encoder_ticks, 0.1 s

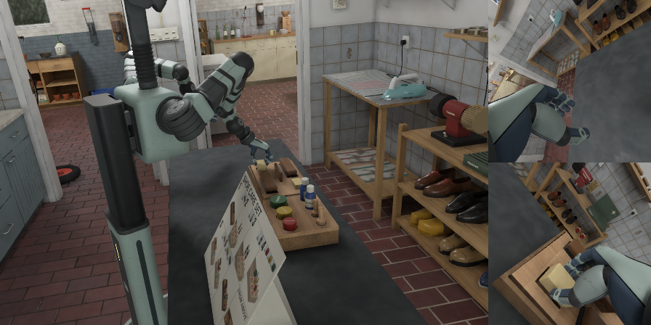R joints 118 -12 45 111 61 15 49, 453 -39 100, 0 0 -100, 93 -36 0, 29, tips 14 15 105, 17 57 105, 4 56 104, -10 55 102. L joints 148 66 33 136 65 23 -15, 423 322 203, 0 0 -100, -97 -26 0, 41, tips 13 -13 105, 17 -66 105, 3 -66 106, -10 -66 102. Torso joints 769. Base. Camera -373 -1269 728, 48 79 -39, 84 -54 -8
3390,1910,2555,3310,2747,2217,2607,29,14,15,105,17,57,105,4,56,104,-10,55,102,3727,2794,2424,3594,2784,2315,1879,41,13,-13,105,17,-66,105,3,-66,106,-10,-66,102,769,0,0,2048

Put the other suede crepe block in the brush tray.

3380,1913,2559,3305,2753,2222,2599,14,14,29,103,18,49,104,3,53,103,-10,54,102,3726,2795,2423,3594,2784,2316,1878,41,13,-12,105,17,-66,105,3,-66,106,-10,-65,102,770,0,0,2048
